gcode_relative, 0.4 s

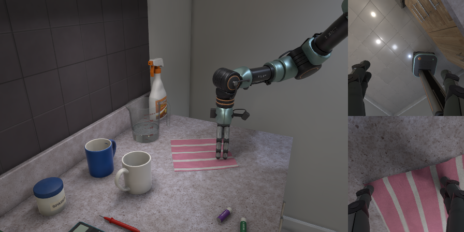R 383 -440 22, 0 0 -100, 47 88 0, 126, tips 0 -71 147, 12 71 147, -12 73 147. L 411 361 303, 0 0 -100, 0 -100 0, 126, tips 0 75 145, 12 -74 147, -12 -74 147. Camera 814 288 495, -30 -86 -40, -94 33 0

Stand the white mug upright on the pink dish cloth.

T1 G91 G1 X35.0 Y12.1 Z46.4 A-0.7 B-2.3 C6.9 S126.1
T1 M100 (thumb) 0.0 -5.2 -2.0
T1 M100 (index) 0.0 1.9 -0.1
T1 M100 (middle) 0.0 1.1 0.1
T2 G91 G1 X0.0 Y-0.7 Z0.2
